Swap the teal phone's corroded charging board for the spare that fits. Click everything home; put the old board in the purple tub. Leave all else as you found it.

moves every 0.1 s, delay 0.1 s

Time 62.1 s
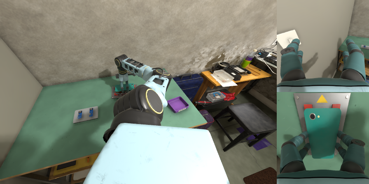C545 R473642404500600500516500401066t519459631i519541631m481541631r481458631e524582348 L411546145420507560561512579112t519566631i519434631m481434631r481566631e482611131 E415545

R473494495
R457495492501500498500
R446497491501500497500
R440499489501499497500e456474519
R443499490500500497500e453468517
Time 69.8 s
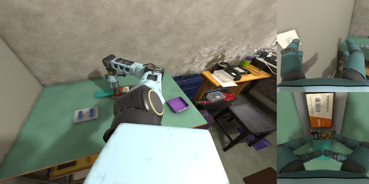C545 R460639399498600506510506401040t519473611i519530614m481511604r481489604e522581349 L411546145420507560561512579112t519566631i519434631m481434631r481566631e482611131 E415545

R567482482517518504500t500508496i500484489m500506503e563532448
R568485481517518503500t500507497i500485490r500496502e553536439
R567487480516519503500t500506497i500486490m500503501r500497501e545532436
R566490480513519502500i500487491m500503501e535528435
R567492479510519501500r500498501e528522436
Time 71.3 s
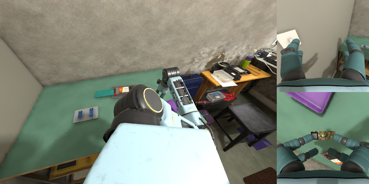C545 R543634376493595532435520427040t519472612i519528612m481519607r481481607e552600285 L411546145420507560561512579112t519566631i519434631m481434631r481566631e481611131 E415545

R564512482500515519500i500490493e499499483
R560512483500514518500r500499500e501497490
R548512486500511514500e501498495
R534511490500508509500
R518508495
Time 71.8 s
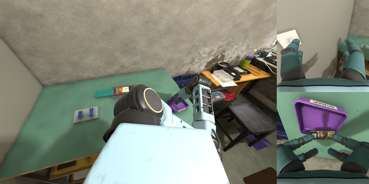C545 R566639370476591534420501440040t519472612i519528612m481519607r481480607e552600281 L411546145420507560561512579112t519566631i519434631m481434631r481566631e481611131 E415545

R507505498500502501500
hold
hold
hold
hold
hold
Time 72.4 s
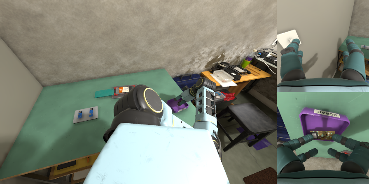C545 R568640369476591535419501442040t519472612i519528612m481519607r481480607e552600280 L411546145420507560561512579112t519566631i519434631m481434631r481566631e481611131 E415545

R499500501
R499500502
hold
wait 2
R498507501500500501500
R497514502499500501500
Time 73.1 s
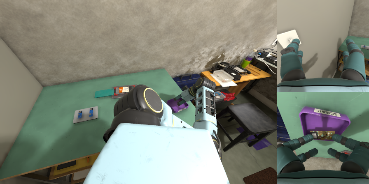C545 R568640369476591535419501442040t519472612i519528612m481519607r481480607e552600281 L411546145420507560561512579112t519566631i519434631m481434631r481566631e481611131 E415545

R497522503
R498526502
R498525501
R499520500
R499512500
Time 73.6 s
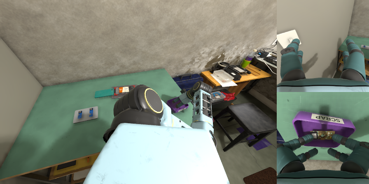C545 R567650370475591534419499441040t519472612i519528612m481519607r481480607e550602282 L411546145420507560561512579112t519566631i519434631m481434631r481566631e481611131 E415545

hold
hold
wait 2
Rt500503498i500495497
R500499500t500500501i500501500
R500497500t500497502i500502502m500502500r500498500
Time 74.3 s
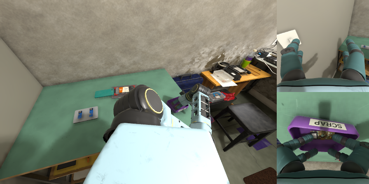C545 R567652370475591534419499441040t519472612i519528612m481519607r481480607e550602282 L411546145420507560561512579112t519566631i519434631m481434631r481566631e481611131 E415545

R500496500t500494505i500506505m500504501r500496501
R500495501t500496503i500504503m500508505r500492506
R500493501t500501499i500501500m500508506r500492506
R499484501i500498499m500507505
R496474500
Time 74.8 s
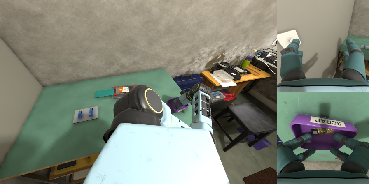C545 R567649370475591534419499442045t519469614i519531615m481528612r481472613e551602282 L411546145420507560561512579112t519566631i519434631m481434631r481566631e481611131 E415545

R482467498498497497500r500498501
R466467496496493495500e503496494
R449474494494489492500e500499496
R439482493493487490500e499502499
R433488492493487490500
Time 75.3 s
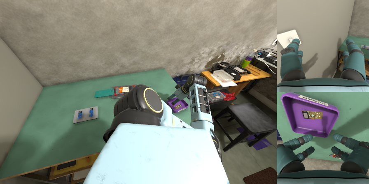C545 R553637368480594527425503434044t519470614i519530615m481529613r481470614e552600280 L411546145420507560560512579112t519566631i519434631m481434631r481566631e481611132 E415545

R432491492493487490500
R432492492493486490500
R432492492493486490500
R432492491493486491500e498504531
R432493491494486492500e495506537
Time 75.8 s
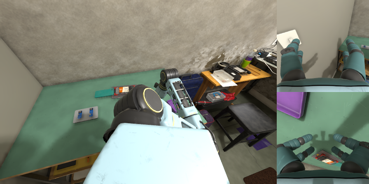C545 R525633364492599515440507420044t519470614i519530615m481529613r481470614e552601287 L411546145420507560561512579112t519566631i519434631m481434631r481566631e481611131 E415545

R432494491495486493500e491507541
R431495492496486494500e490505545
R432495492497486496500e493497549
R432496492498486497500e490496551
R433497491499485499500e488492552
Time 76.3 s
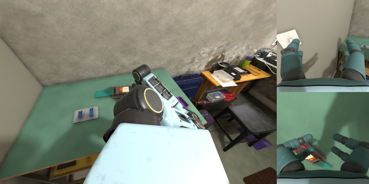C545 R497631360499600509457507410044t519470614i519530615m481529613r481470614e549601305 L411546145420507560561512579112t519566631i519434631m481434631r481566631e482611131 E415545

R433499490499485500500e483491552
R433501490500485501500e478491552
R432502490500486501500e473487555
R432503491500486502500e466487553
R433503491499486501500e461481554
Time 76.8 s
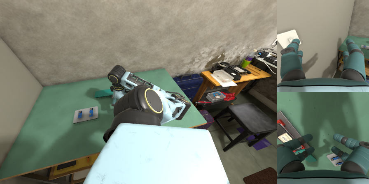C545 R468631356498600508477508403044t519470614i519530615m481529613r481470614e539597328 L411546145420507560561512579112t519566631i519434631m481434631r481566631e482611131 E415545

R433505491499486501500e456477552
R433506490499486500500
R433507490499486500500
R432506490499485500500
R433506491499485500500e436473529
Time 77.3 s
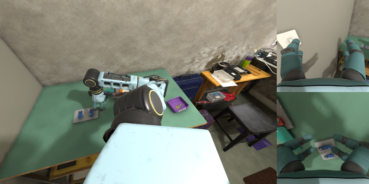C545 R440634351498600506498506400044t519470614i519530615m481529614r481470614e517587348 L411546145420507560561512579112t519566631i519434631m481434631r481566631e482611131 E415545

R434506492499486500500e435482518
R435507494499487500500e435497505
R435507495499487500500
R436508494499487500500
R440511492499487500500
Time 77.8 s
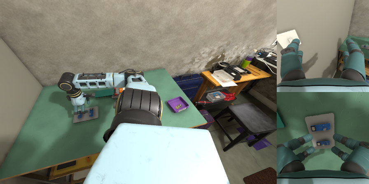C545 R413638348499600504517504402044t519470614i519530615m481529614r481470614e489587350 L411546145420507560560512579112t519566631i519434631m481434631r481566631e482611131 E415545

R456515492500490500500
R474518495
R490514498
hold
hold
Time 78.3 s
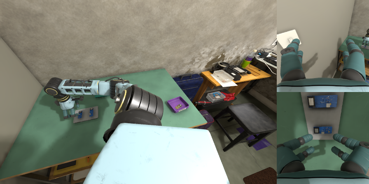C545 R401644346500600504526504403044t519470614i519530615m481529614r481470614e478591344 L411546145420507560561512579112t519566631i519434631m481434631r481566631e482611131 E415545

hold
hold
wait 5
R502499499
hold
hold
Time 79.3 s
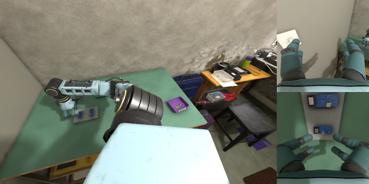C545 R401644346499600504526504403044t519470614i519530615m481529614r481470614e478591344 L411546145420507560561512579112t519566631i519434631m481434631r481566631e482611131 E415545

hold
R501509500499499500500
R501518500
R501524500
R500523500
R501515500
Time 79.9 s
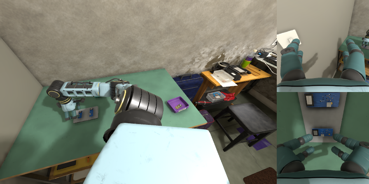C545 R401650346499600503527503404044t519470614i519530615m481529614r481470614e478593342 L411546145420507560561512579112t519566631i519434631m481434631r481566631e482611131 E415545

hold
hold
R501500500
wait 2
Rt500503497i500496496m500497497r500503497
R500501500501500501500t500502499i500497499m500497499r500504499
Rt500503499i500496499m500495499r500505499
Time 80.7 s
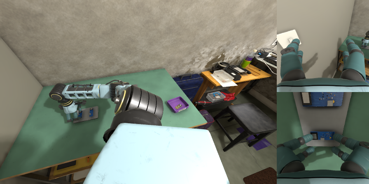C545 R401653346499600503527503404040t519472612i519528613m481528612r481472612e478594342 L411546145420507560561512579112t519566631i519434631m481434631r481566631e482611131 E415545

Rt500503499i500495498m500496498r500504498
hold
Rm500498499
R501500500
R501499500
R501497500i500497499m500501501r500499501
R501494500t500502499
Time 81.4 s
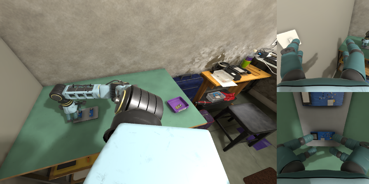C545 R401653346499600504527504404040t519472612i519528613m481523611r481476610e478594342 L411546145420507560561512579112t519566631i519434631m481434631r481566631e482611131 E415545

R501485499i500498499m500502500r500498501
R503475501501500500500i500497499m500501500r500499500
R509465508503500503500t500503499i500496499m500499500r500501500
R519461517506501507500i500495498m500498499r500502499
R531465529510502512500
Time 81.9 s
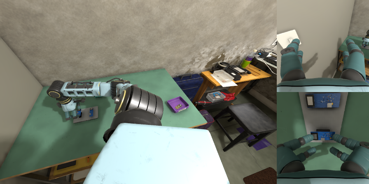C545 R403644348497600506527507404040t519472612i519528613m481524611r481476611e483590347 L411546145420507560561512579112t519566631i519434631m481434631r481566631e482611131 E415545

R538473536513502515500
R535482532512501514500e552433529
R525487523509500510500t500502499i500496499m500501501r500499501e527404523
R518492515506500507500i500497499m500502501r500498501e499391511
R518494516505501505500e490399500
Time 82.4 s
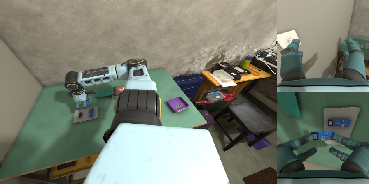C545 R413635359479596521522525406040t519472612i519528613m481523610r481477610e499569357 L411546145420507560561512579112t519566631i519434631m481434631r481566631e481611131 E415545

R522494519504501505500i500498499m500502500r500498500
R530493528505502504500i500496498m500499499r500501499
R539493537505503503500t500503498i500495498
R544497544503503499500
R545501545500504495500
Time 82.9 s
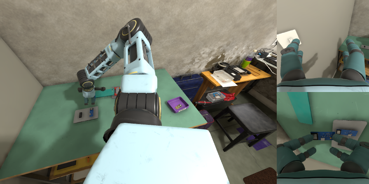C545 R426633371473592529517534408040t519472612i519528613m481524610r481476610e499531353 L411546145420507560561512579112t519566631i519434631m481434631r481566631e482611131 E415545

R544506546495504491500
R543510547490504489500t500502499i500496498
R542513547486503487500m500501500r500499500
R541516544483502487500i500497499r500499501
R537521539483502488500t500501500m500502501r500498501
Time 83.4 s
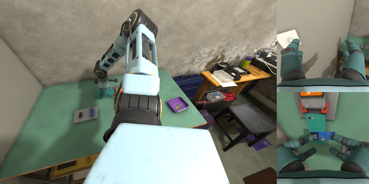C545 R444636391488597520516521404040t519473612i519529613m481524610r481476610e503535355 L411546145420507560561512579112t519566631i519434631m481434631r481566631e482611131 E415545

R531525531485501490500t500502499i500496498m500500501r500500501
R521527519491501493500t500503499i500495498m500499500r500501500
R511524508r500502499
R504516501
hold
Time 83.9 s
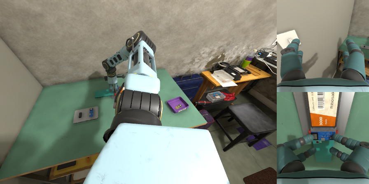C545 R454647401499600503516503401040t519473612i519529613m481524611r481476611e502549357 L411546145420507560561512579112t519566631i519434631m481434631r481566631e482611131 E415545

hold
R501499499500500500500
Rt500502499r500499500
Ri500496498m500501500
Ri500497499r500498501
Rt500501500
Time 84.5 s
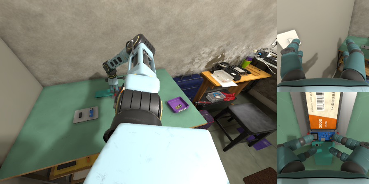C545 R454648401499600503516503401040t519472612i519529613m481525611r481475611e502550357 L411546145420507560561512579112t519566631i519434631m481434631r481566631e482611131 E415545

Rt500502499i500495498m500499500r500501500
Rt500503499
Ri500494497
hold
R500501500i500495498
R500504500500501499500t500502499i500496498m500501500r500499500
R500506500
R500507499i500497498m500502500r500498500
R500506499
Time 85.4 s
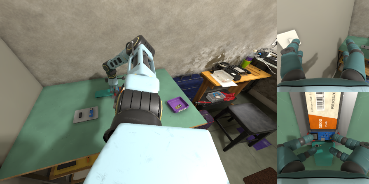C545 R454649401500600503516503401040t519472612i519528613m481524611r481476611e502552358 L411546145420507560561512579112t519566631i519434631m481434631r481566631e482611131 E415545

R501506499t500503499i500495498m500499500r500501500
R501506499
R501507499
R501510499
R501512500500500500500
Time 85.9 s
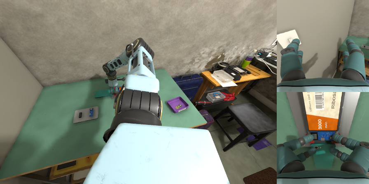C545 R454651402500600504516504401040t519472612i519528612m481524611r481476611e501554358 L411547145420507560561512579112t519566631i519434631m481434631r481566631e482611132 E415545

R501513500i500496499
Rt500503499i500497499m500501500r500499500
Rt500502499
Ri500498499m500502500r500498500
Rt500503499i500497499m500501500r500499500
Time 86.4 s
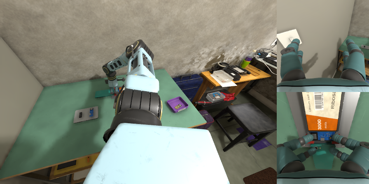C545 R454652402501600504516504401040t519472612i519528612m481525610r481475610e501555359 L411547145420507560561512579112t519566631i519434631m481434631r481566631e482611133 E415545

Rt500504498i500496498m500499499r500501499
R500511500t500503499i500497499m500499500r500501500
R501504500t500501500i500499500
R501497500t500499501i500501501m500501501r500499501
R501493500t500495504i500505504m500503503r500497503
R501490500t500491506i500508506m500508506r500492506
R501487500t500483516i500520518m500521520r500479520
